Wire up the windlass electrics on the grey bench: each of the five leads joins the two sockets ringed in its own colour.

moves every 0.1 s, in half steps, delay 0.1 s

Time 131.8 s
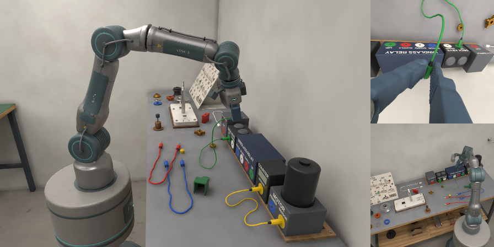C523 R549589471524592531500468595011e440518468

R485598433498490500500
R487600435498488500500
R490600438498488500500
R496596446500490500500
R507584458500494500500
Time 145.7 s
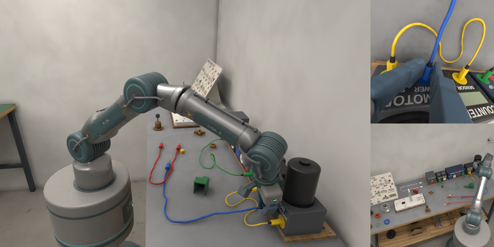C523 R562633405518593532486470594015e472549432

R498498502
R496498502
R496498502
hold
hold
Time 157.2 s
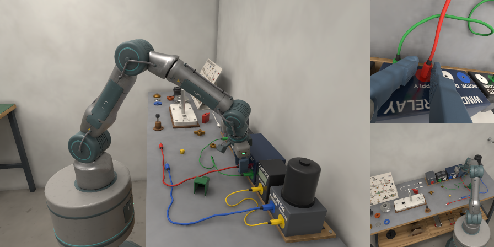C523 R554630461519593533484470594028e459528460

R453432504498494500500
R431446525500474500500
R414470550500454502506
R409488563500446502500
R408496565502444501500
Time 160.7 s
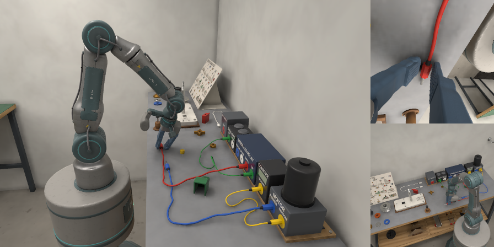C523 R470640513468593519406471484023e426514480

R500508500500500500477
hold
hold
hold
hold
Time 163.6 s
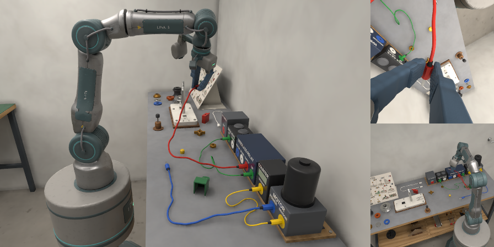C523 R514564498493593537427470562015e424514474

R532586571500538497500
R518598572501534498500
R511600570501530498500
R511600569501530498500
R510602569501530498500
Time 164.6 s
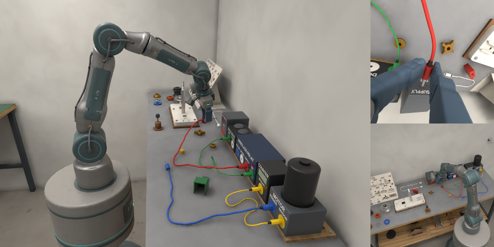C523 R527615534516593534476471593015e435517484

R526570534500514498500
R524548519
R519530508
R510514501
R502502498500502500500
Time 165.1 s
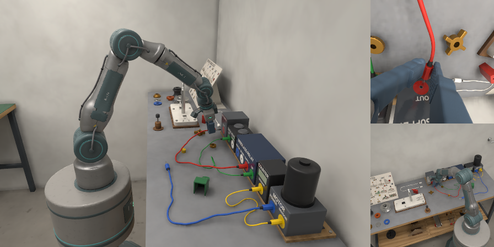C523 R534632542520593532486470594015e446522490

hold
hold
R498498500
hold
R500498500
R504496502
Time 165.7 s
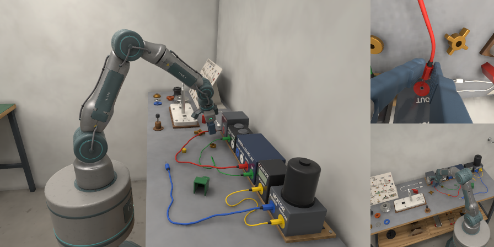C523 R535633542520593532486471595015e447522491

R510496503
R514498503
R516498501
R516496499
R516496501
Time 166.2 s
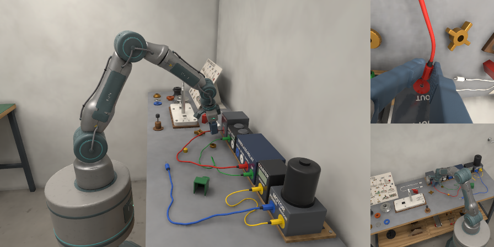C523 R538633543520593532486471595015e449524492

R516498501
R516498501
R518498501500500500500
R520496501
R524498502
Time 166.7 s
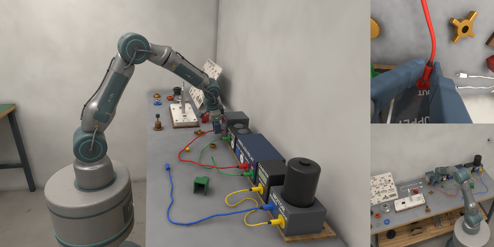C523 R541633544519593531486471595015e453525492

R526498502
R528498502
R524498502
hold
R516498501
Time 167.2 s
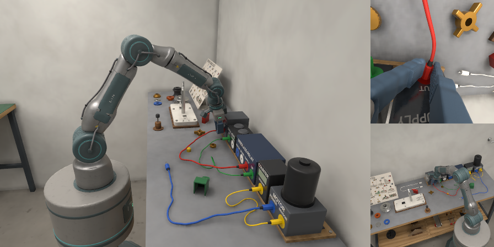C523 R544633544517593531486471595015e456527493

R510498501
R502498500
R496498498
R494498498
hold
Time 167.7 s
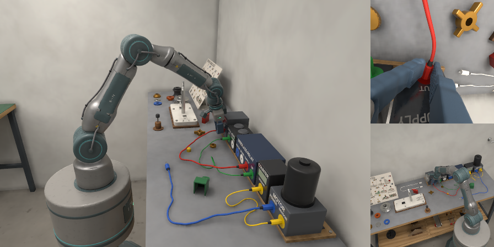C523 R544633544519593532486471595015e455526493

hold
R496498498500500500513
R496496498
R490482497
R480464497
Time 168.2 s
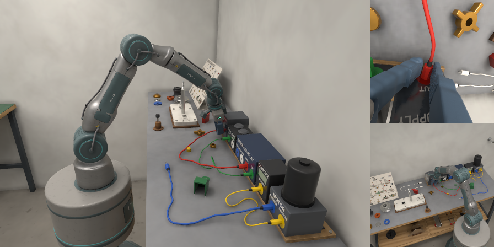C523 R544632544519593532486471595028e454526493

R470442494
R461432487500496500500
R445444458500476500500
R434468428500458500506
R432486413502448500500
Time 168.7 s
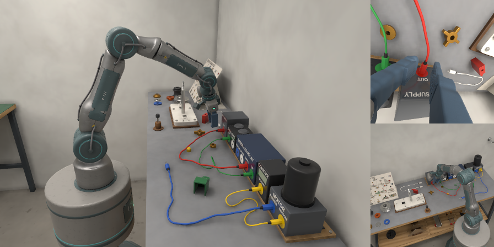C523 R533619538516593534475471592028e443520488

R433494410500444502500
R436498410499444502500
R436502410499444502500
R436504408499444502500
R436502409499444502500
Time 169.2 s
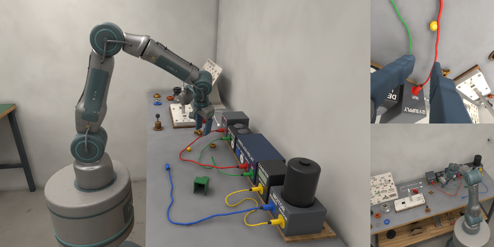C523 R516618514498593538433471568034e434516478

R436502407499444501500
R436502408498444501500
R436502408498444501500
R438504409498444501500
R440504410498444501500
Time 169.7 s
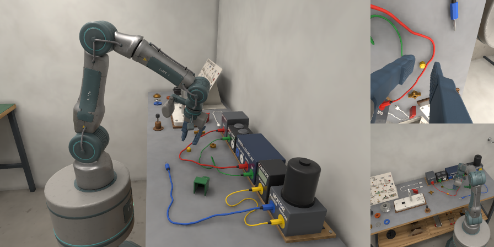C523 R499619489480593532408471525034e429515473

R442502413499446502500
R449502424498454502500
R460502438498462500500
R469500457498472500500
R479500471498482502500
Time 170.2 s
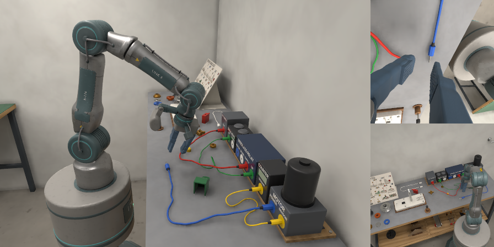C523 R486620469469593521405471485034e425514470

R489500485498490502500
hold
R498498500
hold
R498500500500500500496
R496508501
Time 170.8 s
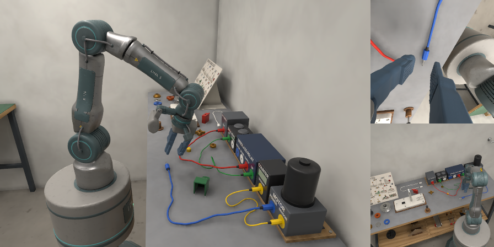C523 R485620466467593518407470480034e425514470

R494520503498500500490
R489534505
R487546506500498498500
R487550508
R487550508
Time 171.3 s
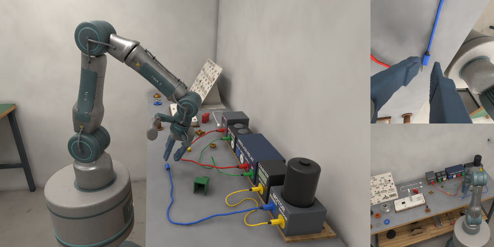C523 R483629467467593518407471479024e427514470

R489544506
R489538505
R492526503
R494518501
R498512502
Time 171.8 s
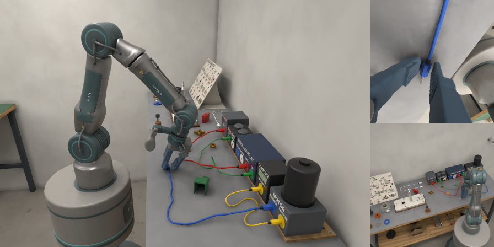C523 R480640468467593518407471479024e432516469

R502508500
R500506500498500500477
hold
hold
hold
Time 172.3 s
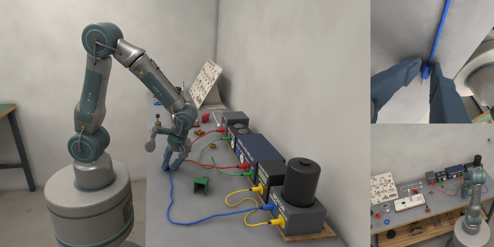C523 R481641469468593517406472479022e433516469

hold
hold
hold
R498502500
hold
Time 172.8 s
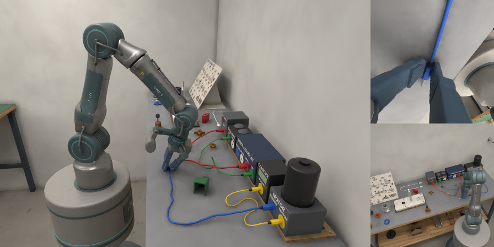C523 R481641469467593517407471479015e434516469

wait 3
R498484500
R500464500500502500500
R508436501500510500500
R520422503500520500500
R540426502502536500500
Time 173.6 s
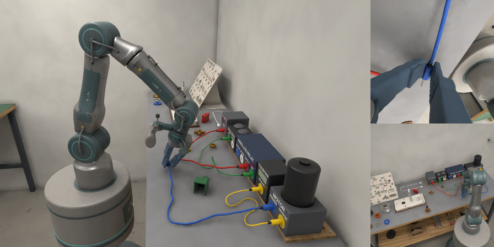C523 R482634469468593518406471482015e429515470

R556442504502550500500
R564456505500556502500
R565466504500556500500
R565472506502556500500
R565474505502556499500
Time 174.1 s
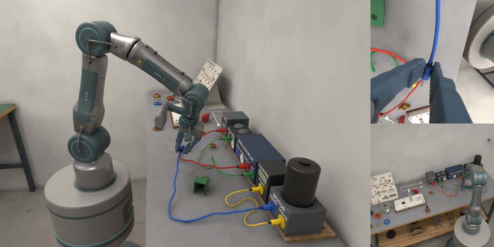C523 R496619470478593530408471524015e429515468

R567480506499556498500
R566484509499558498500
R567490515500558497500
R566498520500556497500
R561510530501556498500
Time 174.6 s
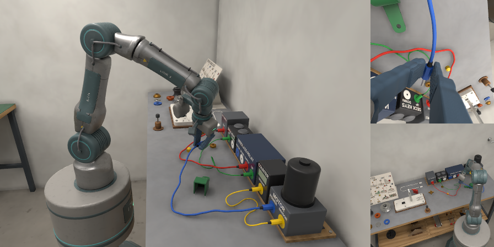C523 R515615472497593537433470568015e433516467

R560522540501556498500
R560538549499554497500
R559552553499550497500
R554554544501538498500
R547550531500524498500
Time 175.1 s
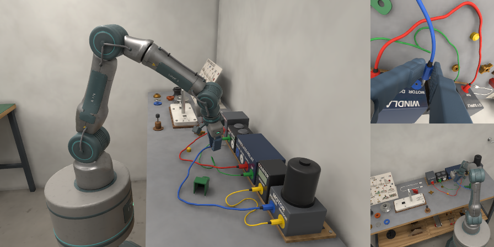C523 R532623483515593534475471592015e439518470

R536538517500512498500
R523526508
R510512503
hold
R498498500
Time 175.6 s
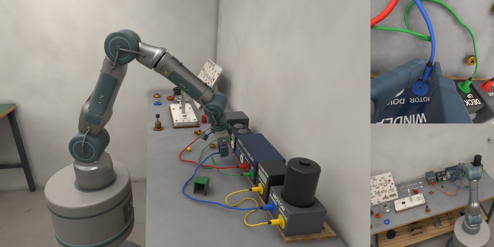C523 R541632487520593532486470594015e448521471

hold
hold
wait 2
R502498498500502500500
R508498499498502502500
R512498501
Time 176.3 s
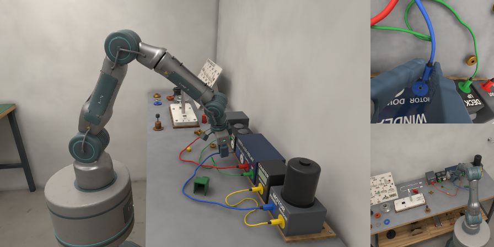C523 R542632487520593532486470595015e449521471

R514498503500500500500
R516496503
R516496501
R516498501
R516498503
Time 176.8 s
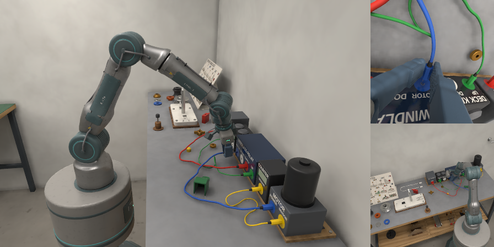C523 R546632488519593531487471595015e452523471

R518498503
R520498503
R522498501
R526498502
R530498502
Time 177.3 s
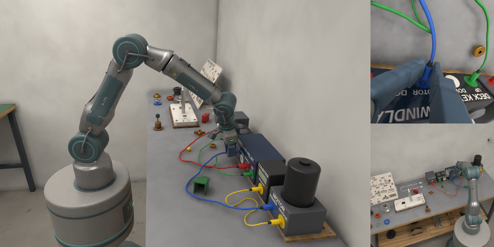C523 R549632488518593532487471595015e455525471

R526498502
R520498501
hold
R512498501
R504498500
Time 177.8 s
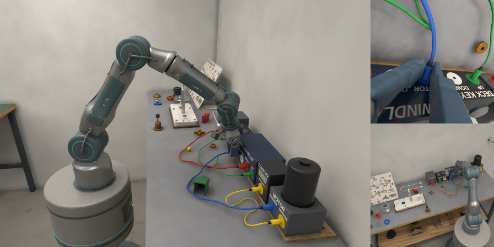C523 R551632488517593532487470595015e458526471

R498498500
R494498500
hold
R494498500
hold
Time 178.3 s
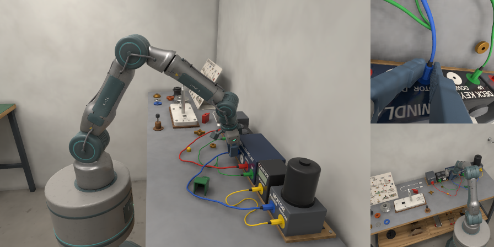C523 R551633488519593532486471595015e456525471

hold
R496498500500502500513
R496496500
R488482499
R480464499
R470442496
R462432502500504500500
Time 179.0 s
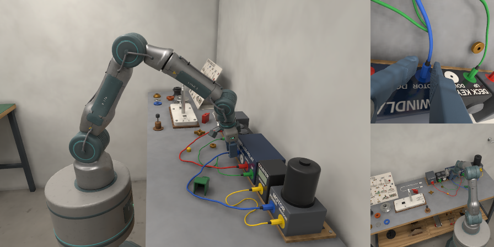C523 R549629488520593531487471595028e453523471

R448444533500520500500
R439468567500538500506
R443488588500550500500
R455498595500554500500
R472504597500554500500
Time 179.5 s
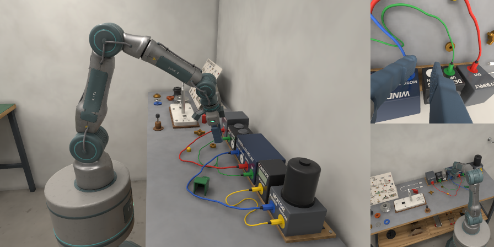C523 R536618500527593525511471595034e433516476

R484504599502554499500
R492504601502556499500
R498504601502556499500
R503504600502556499500
R508504598503556500500
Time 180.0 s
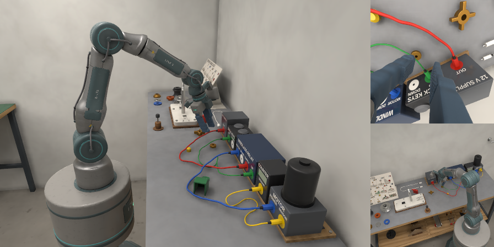C523 R532619528537593508556471577034e432516486

R514504601503554497500
R521504601502554497500
R527502601501554498500
R537502600501554498500
R547508593501550498500
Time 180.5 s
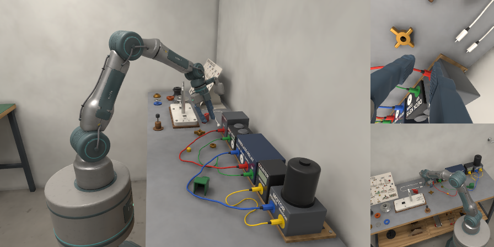C523 R537621556537592489587470539034e445526506

R551512585502544499500
R543524565502534498500
R529534544500522498500
R514534524500512498500
R504526508
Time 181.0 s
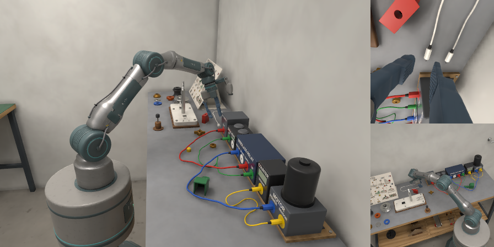C523 R548627577530592477595470505034e461547527

R500514498
hold
hold
hold
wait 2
R498494496
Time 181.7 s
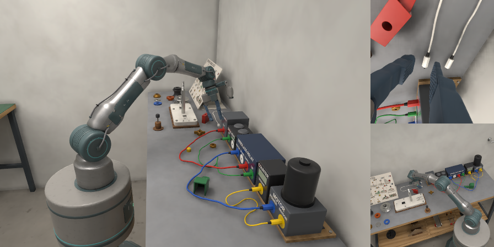C523 R549631578531592476595469503034e463550529

hold
hold
hold
R500508498502498500487
R502522496
R504532494500498500500
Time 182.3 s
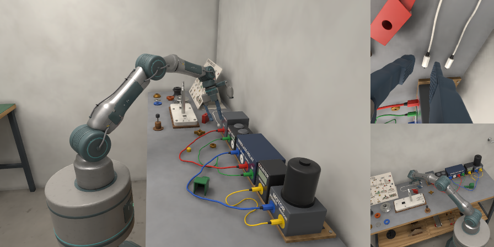C523 R549632578531592477595469504034e463549528

R504536494500498500500
R502528496
R500518496
R498510496
R496504496
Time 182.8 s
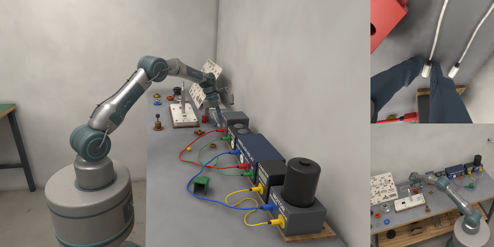C523 R550640577531592477595469505021e464551529

hold
R498504496
R498504496500500498488
hold
hold
hold
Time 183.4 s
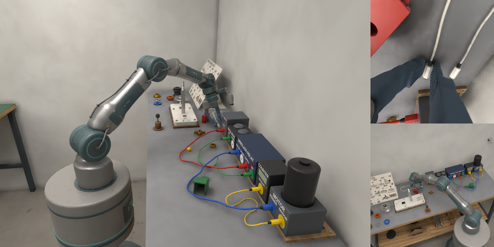C523 R550641577531592478595469504012e464551529

hold
R500500498500500500496
hold
hold
R498482498
